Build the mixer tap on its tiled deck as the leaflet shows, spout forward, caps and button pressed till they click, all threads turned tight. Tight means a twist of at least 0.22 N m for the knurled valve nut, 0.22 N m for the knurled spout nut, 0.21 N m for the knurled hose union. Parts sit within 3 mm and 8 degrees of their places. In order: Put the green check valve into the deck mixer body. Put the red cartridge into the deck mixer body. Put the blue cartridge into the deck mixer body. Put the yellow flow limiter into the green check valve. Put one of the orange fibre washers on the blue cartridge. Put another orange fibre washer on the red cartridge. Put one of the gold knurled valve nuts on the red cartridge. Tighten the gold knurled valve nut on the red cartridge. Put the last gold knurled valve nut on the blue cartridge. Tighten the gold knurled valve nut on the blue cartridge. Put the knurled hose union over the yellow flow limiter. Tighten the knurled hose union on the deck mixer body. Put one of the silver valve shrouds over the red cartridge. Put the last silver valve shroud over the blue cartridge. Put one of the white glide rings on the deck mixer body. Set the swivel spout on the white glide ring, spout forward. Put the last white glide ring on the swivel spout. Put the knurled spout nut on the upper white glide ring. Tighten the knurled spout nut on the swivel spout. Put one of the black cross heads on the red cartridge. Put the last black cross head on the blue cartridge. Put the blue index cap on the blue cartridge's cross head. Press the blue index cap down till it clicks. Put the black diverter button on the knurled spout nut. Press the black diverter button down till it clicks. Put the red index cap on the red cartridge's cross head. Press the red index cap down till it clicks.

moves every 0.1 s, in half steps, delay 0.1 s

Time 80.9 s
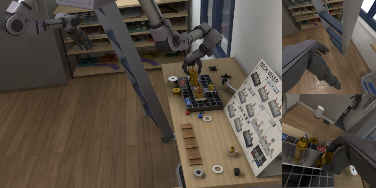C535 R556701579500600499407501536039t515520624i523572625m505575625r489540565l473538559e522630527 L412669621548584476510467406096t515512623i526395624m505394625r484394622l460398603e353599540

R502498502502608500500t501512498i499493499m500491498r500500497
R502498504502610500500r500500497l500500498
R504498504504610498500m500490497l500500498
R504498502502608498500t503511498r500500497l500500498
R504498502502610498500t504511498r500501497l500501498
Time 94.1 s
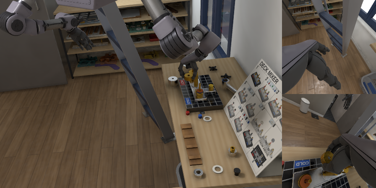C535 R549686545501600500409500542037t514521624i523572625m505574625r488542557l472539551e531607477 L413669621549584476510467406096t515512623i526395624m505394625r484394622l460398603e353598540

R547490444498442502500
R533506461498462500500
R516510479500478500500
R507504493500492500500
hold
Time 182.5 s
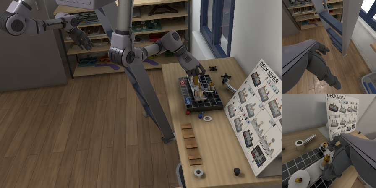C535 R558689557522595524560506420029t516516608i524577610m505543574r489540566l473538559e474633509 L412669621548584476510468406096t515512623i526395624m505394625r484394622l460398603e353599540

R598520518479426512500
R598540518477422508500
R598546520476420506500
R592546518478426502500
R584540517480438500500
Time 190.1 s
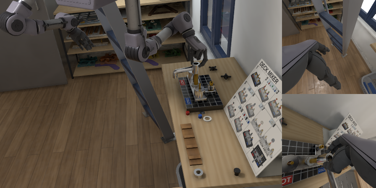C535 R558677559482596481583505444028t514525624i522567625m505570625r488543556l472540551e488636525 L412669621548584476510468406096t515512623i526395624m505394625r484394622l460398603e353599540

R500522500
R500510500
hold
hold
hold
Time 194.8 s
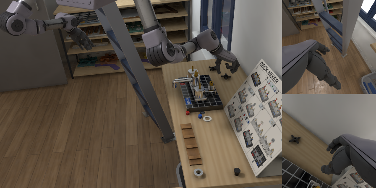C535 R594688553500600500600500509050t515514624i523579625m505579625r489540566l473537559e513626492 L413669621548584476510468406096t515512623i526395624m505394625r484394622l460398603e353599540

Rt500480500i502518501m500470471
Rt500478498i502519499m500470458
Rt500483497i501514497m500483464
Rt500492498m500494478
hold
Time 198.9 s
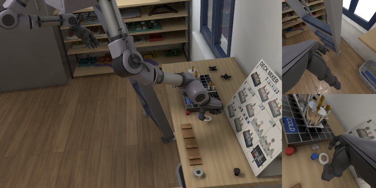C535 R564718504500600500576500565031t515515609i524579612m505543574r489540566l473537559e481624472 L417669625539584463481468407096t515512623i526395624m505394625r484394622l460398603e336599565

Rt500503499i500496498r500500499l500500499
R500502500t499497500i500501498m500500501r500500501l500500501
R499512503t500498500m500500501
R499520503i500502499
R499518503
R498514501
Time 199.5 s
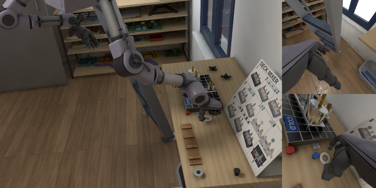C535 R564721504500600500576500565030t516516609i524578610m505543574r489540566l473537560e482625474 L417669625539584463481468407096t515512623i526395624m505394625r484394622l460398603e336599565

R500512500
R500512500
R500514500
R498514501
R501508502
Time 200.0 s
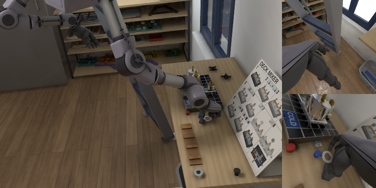C535 R564724504500600500576500565030t516516609i524578610m505543574r489540566l473537560e483626477 L417669625539584463481468407096t515512623i526395624m505394625r484394622l460398603e336599565

hold
hold
Rt500502500i500498501
Rt500505500i500496501
hold
R497504497i500496501
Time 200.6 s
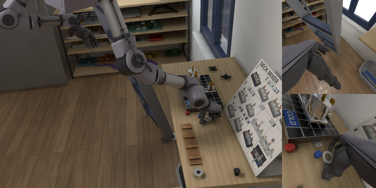C535 R564724504500600500576500565026t516518608i523575609m505543574r489540566l473537560e484626477 L417669625539584463481468407096t515512623i526395624m505394625r484394622l460398603e336599565

Rt500504500i500496500
Ri500495500
R497502497i500498500
Rt499500500m500500499r500500499l500500499
Rt500502499i500497499m500500497r500500497l500500497
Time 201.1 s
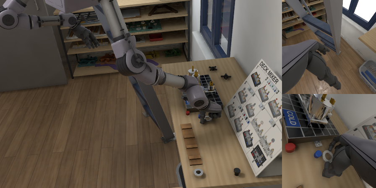C535 R564724504500600500576500565021t516522608i523572609m505543574r489540566l473537560e484626477 L417669625539584463481468407096t515512623i526395624m505394625r484394622l460398603e336599565

hold
R497496499t501504499i500496499m500500497r500500497
R498486501m500500497r500500497l500500498
R500468500i500496500m500500497r500500497l500500498
R503448501t500503500m500500497r500500497l500500498
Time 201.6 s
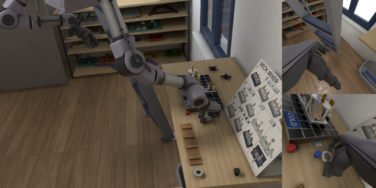C535 R564723504500600500576500565019t516523607i523569609m505544570r489540562l473537556e483626476 L417669625539584463481468407096t515512623i526395624m505394625r484394622l460398603e336599565

R500424504m500500497r500500497l500500498
R499406513t500503500i500496499m500500497r500501498l500501498
R496406534t501504499m500500497r500501498
R495412556m500501498l500501499
R493422574i500496499r500501499l500501499
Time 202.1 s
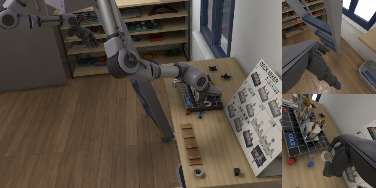C535 R563701509500600499576500565018t515523608i523569610m505544565r488541558l473538553e478620464 L417669625539584463481467407096t515512623i526395624m505394625r484394622l460398603e336599565

R493434583
R492442592
R492452596
R491460601
R490468603
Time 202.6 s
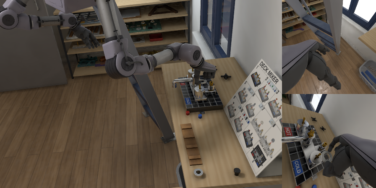C535 R561685532500600499577500564018t516524608i523569610m505545565r488542558l473539553e475625471 L417669625539584463481468407096t515512623i526395624m505394625r484394622l460398603e336599565

R492478598
R493488594
R493502572
R495514547
R498512522
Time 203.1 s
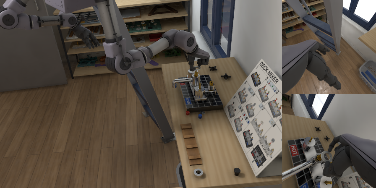C535 R558682555500600500576500565018t516524608i523569610m505545565r488542558l473539553e470635498 L417669625539584463482468407096t515512623i526395624m505394625r484394622l460398603e336599565

hold
R500500500502500499500
hold
hold
R502516499
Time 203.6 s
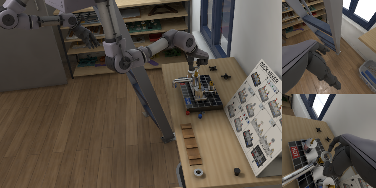C535 R558683556500600500576500565018t516524608i523569610m505545565r488542558l473539553e469635501 L417669625539584463481468407096t515512623i526395624m505394625r484394622l460398603e336599565

R504534498
R502544499
R500540500
R500526500
R500514500
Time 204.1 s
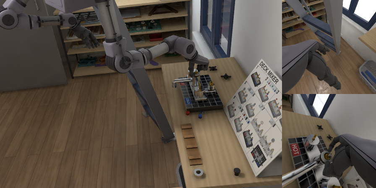C535 R558692556500600500576500565018t516524608i523569610m505545565r488542558l473539553e470635502 L417669625539584463481468407096t515512623i526395624m505394625r484394622l460398603e336599565

R500506500
hold
hold
hold
Rt500502500i500497499
R500502500t500499500i500499500
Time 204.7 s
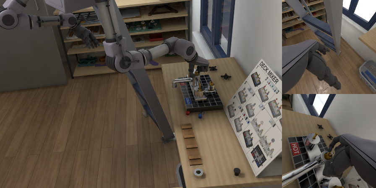C535 R558693556500600500576500565018t516524608i523569610m505545565r488542558l473539553e469635503 L417669625539584463481468407096t515512623i526395624m505394625r484394622l460398603e336599565

Ri500501500
hold
Rt500499500i500502500
Rt500496500i500504500m500499503r500499502l500499502
Rt500493500i501507500m500499505r500499505l500499504
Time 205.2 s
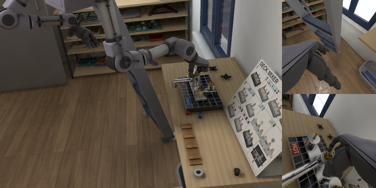C535 R558693556500600500576500565020t515522608i523570610m505545565r488542558l473539553e469635503 L417669625539584463481468407096t515512623i526395624m505394625r484394622l460398603e336599565

R500496500t500495500m500500506r500499506l500499505
R500476496500502500500t500497500i500503500m500500506r500499506l500499504
R498456486500506500500l500500503
R492454454500514500500m500500503l500500502
R486466422500522500500r500500501
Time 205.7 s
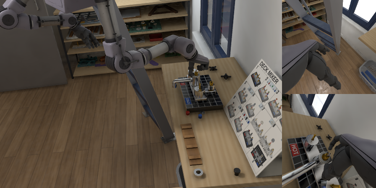C535 R558687554500600500578499562028t515517608i524576610m505544573r489540565l473538558e468635498 L417669625539584463481468407096t515512623i526395624m505394625r484394622l460398603e336599565

R482484397500530500500m500500501
R482498393500534500500
R482510393500536500500
R481516395500538500500
R482520397500538500500
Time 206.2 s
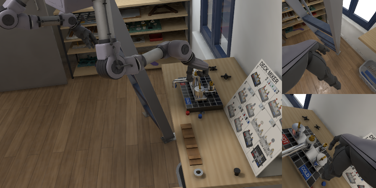C535 R555685530500600500591500540028t515517608i524576610m505544574r489540566l473538559e464629477 L417669625539584463481467407096t515512623i526395624m505394625r484394622l460398603e335598565

R483526399500538500500
R483532399500536500500
R483538399500536500500
R485542409498532501500
R487546419498526501500
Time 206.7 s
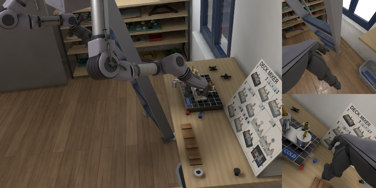C535 R550693501500600500600500505028t515517608i524576610m505544574r489540566l473538559e460617458 L417669625539584463481467407096t515512623i526395624m505394625r484394622l460398603e336598565

R489548442500520500500
R492542464500514500500
R497526486
hold
hold
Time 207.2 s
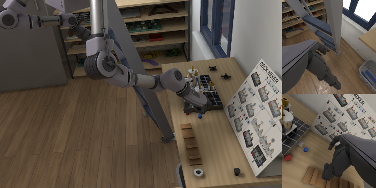C535 R548702490500600500600500492028t515517608i524576610m505544574r489540566l473538559e460617458 L416669625539584463481468407096t515512623i526395624m505394625r484394622l460398603e336599565

hold
hold
Rt500498504i500503505m500500504
Rt500491512i501512513m500505523
Rt500481515i502523514m500528544
Rt500475510i502522509m500552544
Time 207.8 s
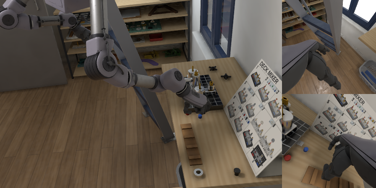C535 R548702490500600500600500492038t515512616i524585620m505544588r489540566l473538559e460617458 L417669625539584463481468407096t515512623i526395624m505394625r484394622l460398603e336599565

Rt500481504i501516502m500553528
Rm500539508
Rt500496500m500519501
Rm500508500
hold
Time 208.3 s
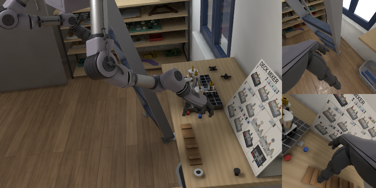C535 R548702490500600500600500492096t515489623i526605624m505605625r489540566l473538559e460617458 L417669625539584463481468407096t515512623i526395624m505394625r484394622l460398603e336599565

R499502492500502500500t500506501i500498501m500496500
R495504472500506500500t500510501i499494501m500492500
R492506447500514500500t500512501i499491501m500489500
R489508425500522500500t500512500i499490500m500489500
R486510413500526500500t500511500i499490500m500489500
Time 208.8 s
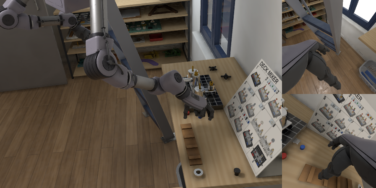C535 R547703482500600500599500485083t515499624i525597626m505597625r489540566l473538559e460613453 L417669625539584463481467407096t515512623i526395624m505394625r484394622l460398603e336599565

R484510407500530500500t500506500i499490500m500489500
R483508405500534500500t500506500i499490500m500490500
R484508407500536500500t500504500i500496500m500495500
R486508413500534500500i500496500m500497500
R485508411498536501500t500504500i500499500m500498500
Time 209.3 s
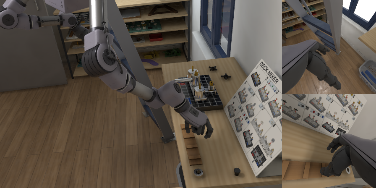C535 R544706458500600501590500457059t515510624i524585626m505584626r489540566l473538559e462605446 L417669625539584463481467407096t515512623i526395624m505394625r484394622l460398603e336599565

R485508409497536499500t499500500i500500499m500499500
R484512407500534500500t499500500i500500499
R484514407500532500500i500499500
R485516411500530500500
R487522425498524501500t501500500
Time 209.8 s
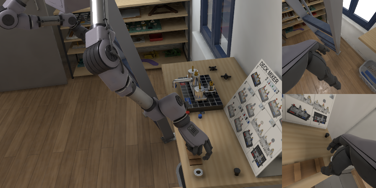C535 R541708436500600501575500433057t514511624i524584625m505582626r489540566l473538559e465603444 L417669625539584463481467407096t515512623i526395624m505394625r484394622l460398603e336599565

R491526445498516501500
R494524470498510501500
R497514486
hold
hold
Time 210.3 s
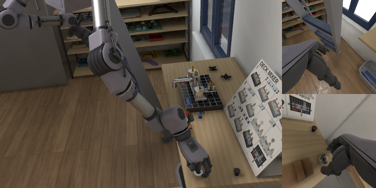C535 R539714423500600500565500424056t515511624i524583625m505582626r489540566l473538559e467607447 L417669625539584463481468407096t515512623i526395624m505394625r484394622l460398603e336599565

hold
R504518500t500503500i500497500m500497500
R508532499t500506500i499494500m500493500
R505532502t500510500i499491500m500490500
R501520502t500511500i499489500m500489500
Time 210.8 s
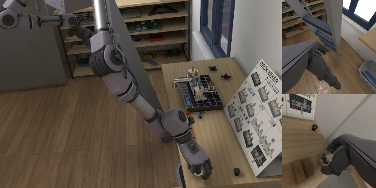C535 R540718423499600500565500424049t515515624i523579625m505578626r489540566l473538559e468612452 L417669625539584463481468407096t515512623i526395624m505394625r484394622l460398603e336599565

Rt500511500i499489500m500489500
Rt500509500i500495500m500494500
Rt500503500i500495500
Rt500505498i500497499m500497498
Rt501515496i499491498m500491497r500500498l500500498
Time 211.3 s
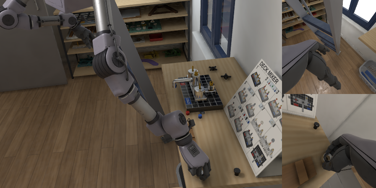C535 R540720423499600500565500424030t515524625i522569626m505569626r489540566l473538559e468613453 L417669625539584463481468407096t515512623i526395624m505394625r484394622l460398603e336599565

R500498500t502526491i499487496m500487494r500500497
R503476501t503527491i499487496m500487495l500500497
R501452508499498503500t503528491i499485496m500486495r500500497
R496438534499490513500r500500497l500500498
R488440567497480525500l500500498
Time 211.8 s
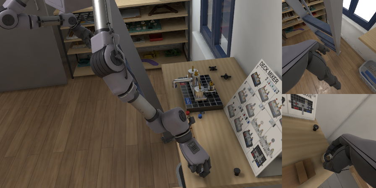C535 R539713425498600499566501425027t515525624i522567625m505567625r489540562l473538556e467605446 L417669625539584463481467407096t515512623i526395624m505394625r484394622l460398603e336599565

R482456594498470538500r500500497l500500498
R478476606498460548500
R479488614501450556500t504528491r500501497l500501498
R483492617506444558500
R488492615513438553500
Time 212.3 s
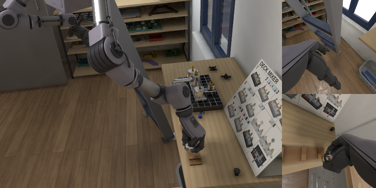C535 R533704450462592490582528450027t514525624i522567626m505566625r488541558l473538553e470603444 L417669625539584463481468407096t515512623i526395624m505394625r484394622l460398603e336599565

R495490616518432551500t504527491r500501499l500501498
R502486616523428547500
R509484613527426541500
R515480612531424535500t503526492i499486496m500487495r500501499l500501499
R519478611534424530500
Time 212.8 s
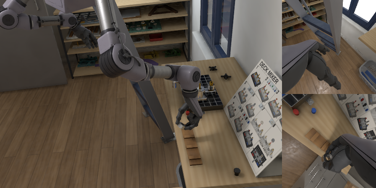C535 R530701476440575473577563504027t515525624i522567626m505566625r488542557l472540551e475612454 L417669625539584463481468407096t515512623i526395624m505394625r484394622l460398603e336599565

R525474609538422524500
R529472609540422518500
R534470605542424513500
R536468604542424509500
R537466602545424504500t504525492m500488495
